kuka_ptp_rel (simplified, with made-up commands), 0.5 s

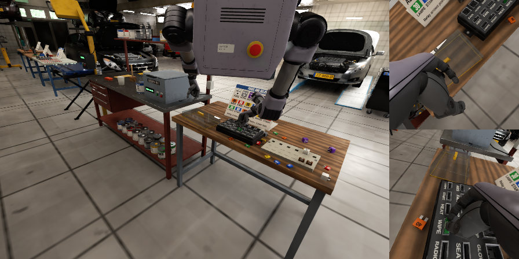R joints 12 -4 77 32 -74 -36, 475 -120 82, -26 23 -94, 77 63 -6, 0, tips 17 37 124, 21 54 125, 5 43 74, -11 40 66, -27 38 59. L joints 55 -1 32 6 -90 -46, 599 259 217, -46 34 -82, -51 65 56, 24, tips 15 -20 124, 23 -73 125, 5 -44 74, -11 -40 66, -27 -38 59. Torso joints 664. Base. Camera -712 34 631, 88 13 -46, 16 -99 4

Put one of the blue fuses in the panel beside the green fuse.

R: PTP_REL {A1 0.05, A2 -0.04, A3 -0.10, A4 -0.03, A5 0.05, A6 -0.01}
R: GRIP(7.4)
R: SET_thumb({thumb_x -3.1, thumb_y -6.7, thumb_z 0.1})
R: SET_index({index_x 0.4, index_y 7.9, index_z 1.2})
L: PTP_REL {A1 -0.06, A2 0.00, A3 0.16, A4 0.00, A5 -0.10, A6 0.01}
L: GRIP(23.6)
